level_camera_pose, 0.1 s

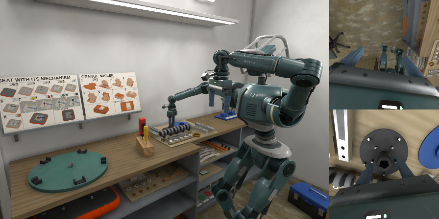R 66 546 1637, 1 100 0, 39 -1 92, 66. L 236 206 851, 0 100 0, -28 0 96, 110. Base. Camera 1408, 0 25 97, 100 -1 0
R516636659501600500539499592066 L559551463500600500472500596110 B500500500

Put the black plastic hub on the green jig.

R516641659501600500539499592066
